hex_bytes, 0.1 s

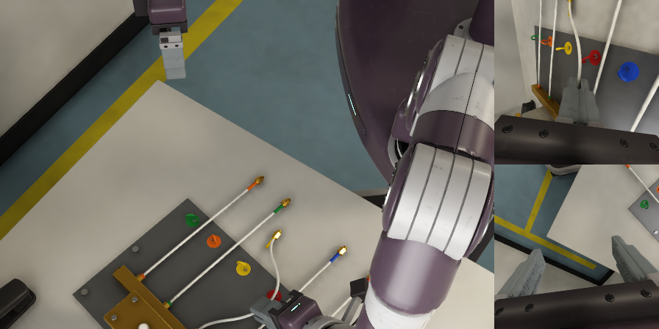R -111 798 705, 0 100 0, 10 0 -99, 94. L 22 966 354, -54 64 55, 41 77 -50, 3. Base. Camera 1008, 0 85 53, 100 0 0

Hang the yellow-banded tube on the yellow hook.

8008008008008008000007F27BF7F0723818820FFB800800800
